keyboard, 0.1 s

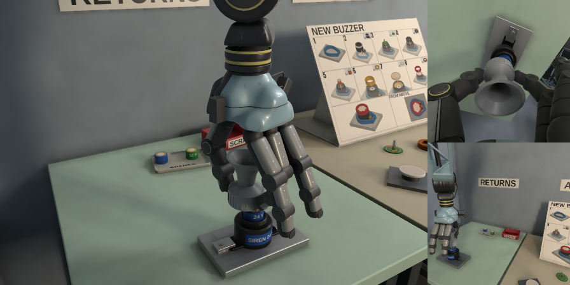R 42 270 455, 0 100 1, 70 1 -71, 46, tips 0 -36 175, 30 99 175, 0 33 177, -30 95 176. Camera 374, -1 39 92, 100 2 0

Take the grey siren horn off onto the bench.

> a24 r2 w3 e5 x15
